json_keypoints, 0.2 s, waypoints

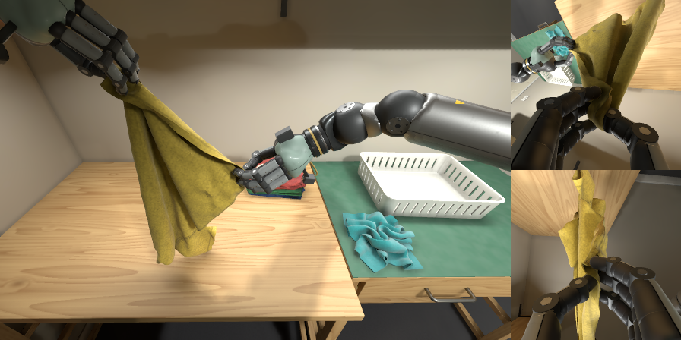R 512 40 334, -9 86 -49, -98 -15 -9, 0, tips 0 -6 143, 23 2 144, 0 11 148, -23 2 144. L 507 228 536, 36 -51 -78, 38 85 -37, 0, tips 0 4 142, 23 -3 144, 0 -12 147, -23 -3 144. Base. Head 2 36. Camera 143 4 623, 81 3 -59, 4 -100 0
{"right": {"points": [522.4, -64.2, 393.6, 521.7, 41.1, 335.2, 502.0, 38.0, 333.4], "thumb": [0.0, -6.2, 143.0], "index": [23.0, 2.3, 143.8], "middle": [0.0, 10.7, 147.5], "ring": [-23.0, 2.4, 143.9]}, "left": {"points": [463.6, 289.0, 629.3, 511.1, 236.7, 531.8, 503.5, 219.7, 539.2], "thumb": [0.0, 4.2, 142.0], "index": [23.0, -2.9, 144.3], "middle": [0.0, -12.0, 147.3], "ring": [-23.0, -2.6, 144.2]}, "base": [0.0, 0.0, 0.000], "head": [0.036, 0.629]}

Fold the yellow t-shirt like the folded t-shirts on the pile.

{"right": {"points": [511.9, -88.5, 437.4, 524.5, 10.7, 370.3, 504.2, 8.4, 366.2], "thumb": [0.0, 0.0, 139.3], "index": [23.0, 2.6, 143.8], "middle": [0.0, 0.5, 143.8], "ring": [-23.0, 2.4, 143.6]}, "left": {"points": [456.4, 290.4, 624.8, 507.5, 241.3, 527.4, 504.9, 223.1, 537.5], "thumb": [0.0, -1.2, 139.7], "index": [23.0, -2.4, 143.5], "middle": [0.0, -2.7, 144.0], "ring": [-23.0, -3.4, 144.3]}, "head": [0.037, 0.631]}
